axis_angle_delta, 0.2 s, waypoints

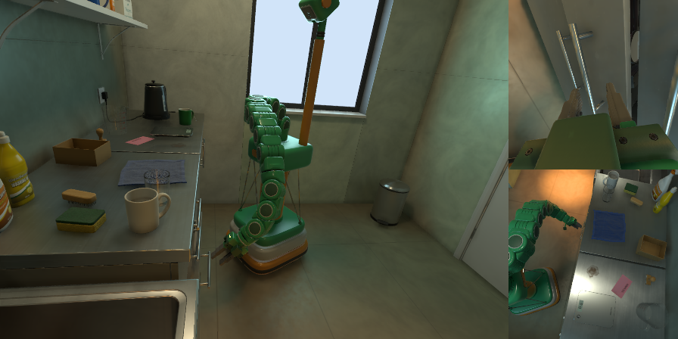R 646 409 86, 63 -35 -70, 61 -33 72, 40. Camera 1096 1156 861, -57 -72 -39, -80 59 8

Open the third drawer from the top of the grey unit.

position: 0.5 -0.2 -0.9
